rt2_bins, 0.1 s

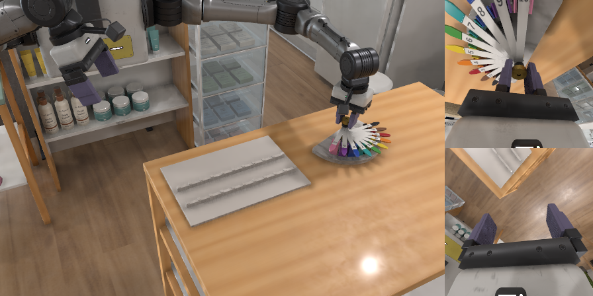R 526 -26 335, 13 31 -94, 88 -47 -3, 94. L 507 603 77, 0 0 -100, -84 -54 0, 25. Base. Camera 1290 -50 768, -72 27 -64, 35 94 0

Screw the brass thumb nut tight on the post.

0 128 128 128 128 128 128 0 128 128 128 128 128 86 255 128 128 128
